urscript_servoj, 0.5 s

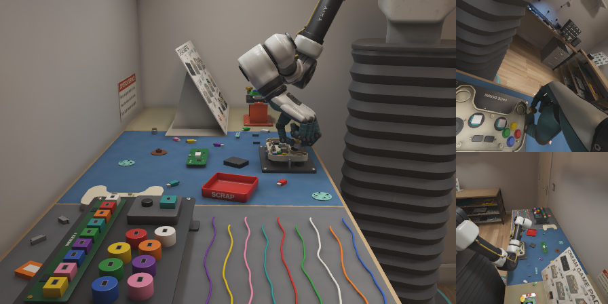R joints 6 23 106 62 -104 -74, 366 -235 58, 0 0 -100, -4 100 0, 5, tips 18 32 107, 18 61 108, 6 44 68, -10 41 61, -22 40 55. Torso joints 438. Base. Camera 1354 -30 372, -89 -35 -31, -36 93 0
servoj([0.1059, 0.3972, 1.8446, 1.0823, -1.8071, -1.2961])
rq_move(241)
set_thumb([0.018, 0.032, 0.107])
set_index([0.018, 0.061, 0.108])
set_middle([0.006, 0.044, 0.068])
set_ring([-0.010, 0.041, 0.061])
set_little([-0.022, 0.040, 0.055])
set_torso([0.438])
set_base([0.000, 0.000, 0.0000])

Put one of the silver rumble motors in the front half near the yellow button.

servoj([0.0771, 0.3767, 1.8254, 1.0569, -1.8085, -1.3621])
rq_move(246)
set_thumb([0.018, 0.033, 0.105])
set_index([0.019, 0.058, 0.107])
set_middle([0.006, 0.044, 0.069])
set_little([-0.021, 0.040, 0.055])
set_base([0.000, 0.000, -0.0002])
